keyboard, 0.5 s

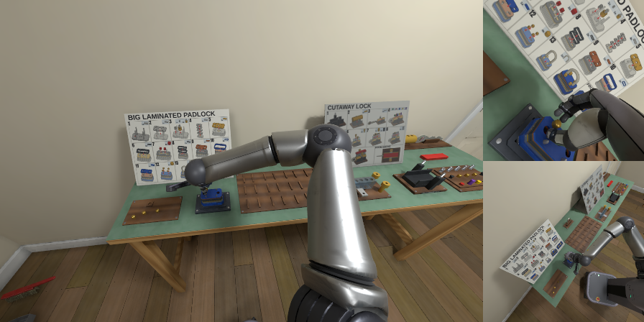R -133 467 398, 0 100 0, -11 0 99, 19, tips 13 23 104, 20 55 105, 5 56 105, -8 34 52. Base. Head -32 40. Camera 543, 0 64 77, 100 0 0

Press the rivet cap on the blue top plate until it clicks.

> d1 r15 w10
